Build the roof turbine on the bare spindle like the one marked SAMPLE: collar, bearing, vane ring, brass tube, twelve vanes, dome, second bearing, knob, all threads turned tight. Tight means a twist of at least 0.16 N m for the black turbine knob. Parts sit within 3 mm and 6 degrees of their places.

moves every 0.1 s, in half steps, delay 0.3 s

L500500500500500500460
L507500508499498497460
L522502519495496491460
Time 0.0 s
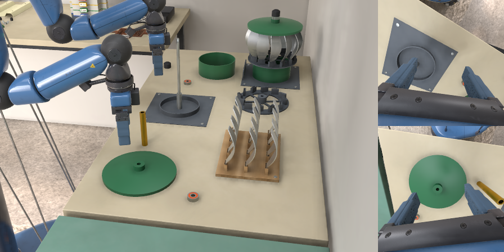C530 R458656514500600500487500599094e382622513 L473655623500600500487500599094e395618621

L543504536492492485500
L564506557486488478460
L578506570484486473460
L581506572482486472466
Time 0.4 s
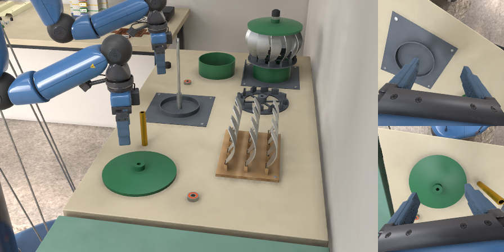C530 R458656514500600500487500599094e382622513 L475656625503600499486502599087e396617621

L569504559485488475500
L547500542491490482500
L526498521487470494500
L508500506478436505500
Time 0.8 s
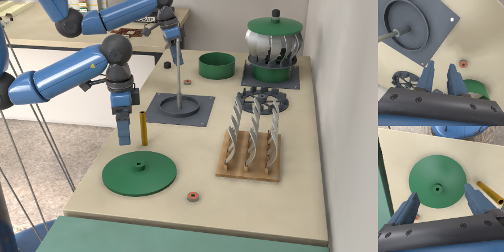C530 R458656514500600500487500599094e382622513 L492657641524596487477518596024e401615628

L500500500473416511500
L500500500471410515500
L500498500470408517500
L500498500470408517500
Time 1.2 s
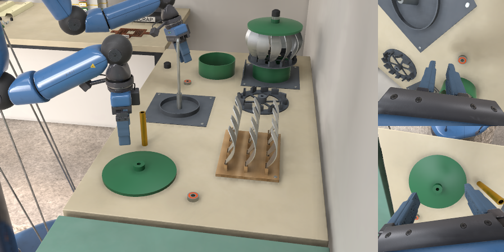C530 R458656514500600500487500599094e382622513 L497657645531594485447530579024e403614631

L500500500471408515500
L500500500471408515500
L498500499471408515500
L500498500471408515500
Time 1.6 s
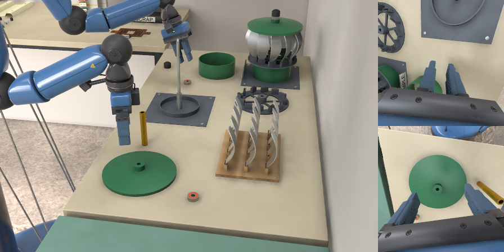C530 R458656514500600500487500599094e382622513 L497657645531594485410534527024e403614631

L500500500470408517500
L500500500470408517500
L506500505476432509500
L516500514487468498500
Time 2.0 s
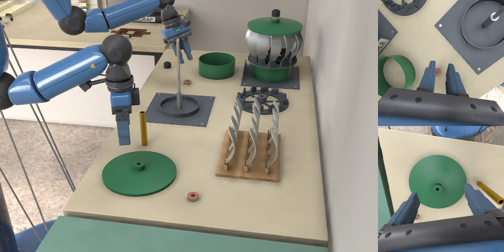C530 R458656514500600500487500599094e382622513 L497657645531594485417519447024e403614631

L532502531489488490500
L555502548486490482500
L570504562482488478500
L579504571479488475500
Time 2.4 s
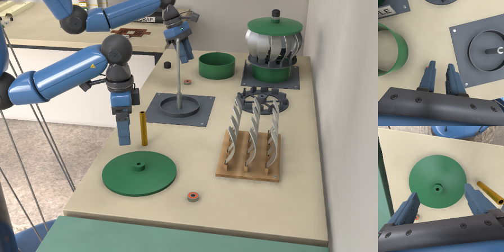C530 R458656514500600500487500599094e382622513 L499658647534593484445505417024e404614632

L572508567481490475500
L555518552483492479500
L534522531491494487500
L514520513
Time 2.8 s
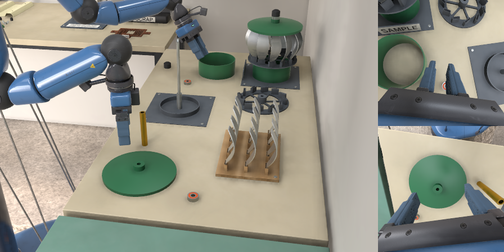C530 R458656514500600500487500599094e382622513 L513659659548584476452502412024e412608640

L502512501
L498504499
hold
hold
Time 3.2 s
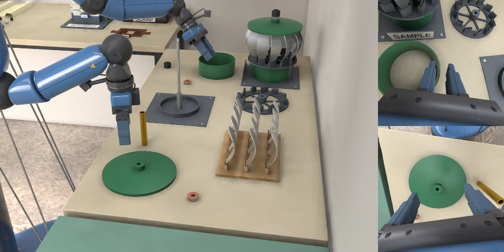C530 R458656514500600500487500599094e382622513 L521663668557577472456500410024e418601647

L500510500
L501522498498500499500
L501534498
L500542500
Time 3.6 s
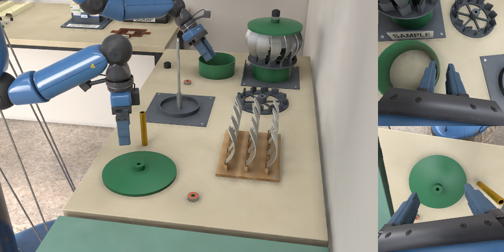C530 R458656514500600500487500599094e382622513 L521664667558577472456500410024e418601647

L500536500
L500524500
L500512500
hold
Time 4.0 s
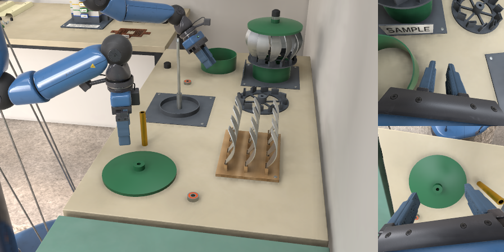C530 R458656514500600500487500599094e382622513 L521671667558576471456500410024e420599649

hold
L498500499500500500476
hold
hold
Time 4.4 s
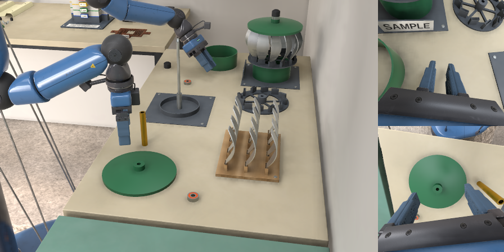C530 R458656514500600500487500599094e382622513 L521674667558576471456500410024e422597650

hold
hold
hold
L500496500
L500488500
